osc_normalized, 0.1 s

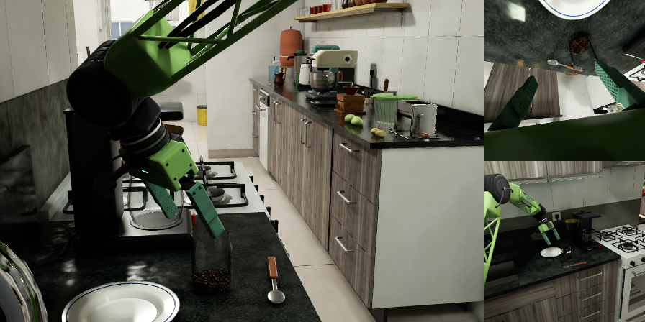R 873 69 162, -5 -48 -87, 100 -9 0, 104. Base. Camera 323 553 428, 66 -72 -24, -74 -68 0

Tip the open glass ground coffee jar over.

[0.037, -0.041, -0.037, -0.060, -0.009, 0.167, -1.00, 0.000, 0.000, 0.000]
